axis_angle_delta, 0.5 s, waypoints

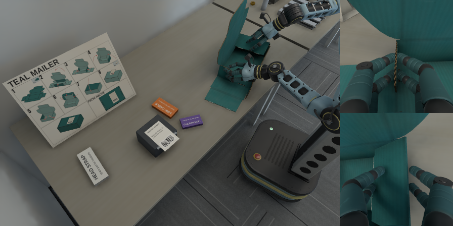R 436 -125 825, 57 19 -80, 6 -98 -18, 42, tips 19 -28 130, 19 30 131, -19 31 130, -19 -49 131. L 452 120 804, 90 6 -44, 5 -100 -4, 0, tips 19 6 131, 19 -7 130, -19 -6 131, -19 6 130. Base. Camera 221 946 1619, 33 -48 -81, -83 -56 -1

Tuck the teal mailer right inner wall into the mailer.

right position: -0.1 -0.6 1.3; rotation: 0.78 0.59 0.22 22.1; gripper: 5.9; thumb: 0.0 -0.9 0.1; index: 0.0 0.7 0.0; middle: 0.0 0.8 0.1; ring: 0.0 -0.4 0.1
left position: 0.1 0.1 -0.2; rotation: 0.86 0.40 0.32 0.1; thumb: 0.0 -1.9 -1.0; index: 0.0 3.4 -2.5; middle: 0.0 3.3 -2.4; ring: 0.0 -3.4 -2.8
base: 0.0 0.0 0.0
